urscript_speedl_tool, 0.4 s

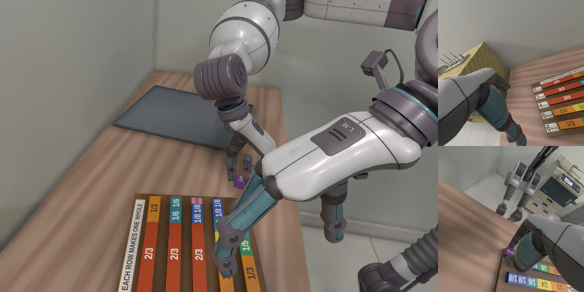R 113 462 638, -16 99 2, 98 16 -14, 9, tips 21 37 153, 23 79 155, 9 54 85. L 110 281 275, 0 100 0, 95 0 32, 119, tips 22 14 152, 30 -130 154, 6 -130 154. Base. Camera 543, 7 51 86, 99 -13 0

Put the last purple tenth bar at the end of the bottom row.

speedl(in_tool([-0.070, 0.011, 0.034, 0.07, -0.07, -0.40]), a=5) # right
rq_move(240) # right
set_thumb([0.001, 0.000, -0.001]) # right
set_index([0.001, 0.000, -0.001]) # right
set_middle([0.000, -0.001, 0.004]) # right
speedl(in_tool([0.000, 0.000, 0.000, 0.00, 0.00, 0.00]), a=5) # left
rq_move(0) # left
set_thumb([0.000, 0.000, 0.000]) # left
set_index([0.000, 0.000, 0.000]) # left
set_middle([0.000, 0.000, 0.000]) # left
set_base([0.000, 0.000, 0.000])
